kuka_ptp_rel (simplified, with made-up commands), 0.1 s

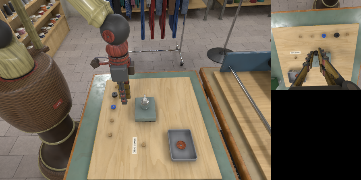R joints -4 16 28 90 -1 46 -20, 607 39 136, -1 -1 -100, -42 91 -1, 17. Torso joints 258. Camera 864 -331 623, -34 62 -71, 90 43 -6

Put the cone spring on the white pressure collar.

PTP_REL {A1 -1.06, A2 1.71, A3 -1.03, A4 -2.39, A5 0.01, A6 1.70, A7 1.05}
GRIP(13.6)
